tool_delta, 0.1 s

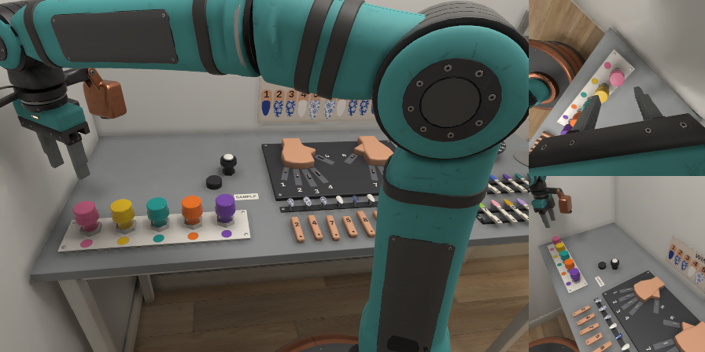R -337 356 499, 0 100 0, -89 0 46, 60. Camera 527, 3 59 81, 100 -5 0

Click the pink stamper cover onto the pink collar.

done
